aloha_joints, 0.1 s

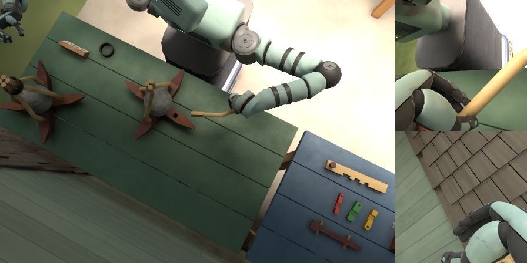R joints 95 122 -87 94 37 62 115, 510 -452 402, 31 94 11, 81 -32 48, 27, tips 13 20 105, 18 59 105, 3 59 105. L joints 104 115 -70 137 -78 99 62, 334 298 163, 29 17 -94, 61 73 32, 13, tips 13 -26 104, 19 -51 106, 3 -52 105. Torso joints 123. Base. Camera 660 311 1370, -15 -8 -99, -46 89 -1
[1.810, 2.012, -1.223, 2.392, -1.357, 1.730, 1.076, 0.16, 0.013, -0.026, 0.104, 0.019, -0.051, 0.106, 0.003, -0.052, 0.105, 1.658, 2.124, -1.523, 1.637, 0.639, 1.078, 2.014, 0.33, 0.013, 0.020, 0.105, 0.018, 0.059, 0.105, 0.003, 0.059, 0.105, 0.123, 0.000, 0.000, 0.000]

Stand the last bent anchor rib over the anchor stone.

[1.803, 2.019, -1.229, 2.418, -1.276, 1.628, 1.265, 0.00, 0.015, -0.038, 0.101, 0.018, -0.041, 0.103, 0.004, -0.049, 0.104, 1.658, 2.124, -1.523, 1.636, 0.639, 1.078, 2.014, 0.33, 0.013, 0.020, 0.105, 0.018, 0.059, 0.105, 0.003, 0.059, 0.105, 0.123, 0.000, 0.000, 0.000]
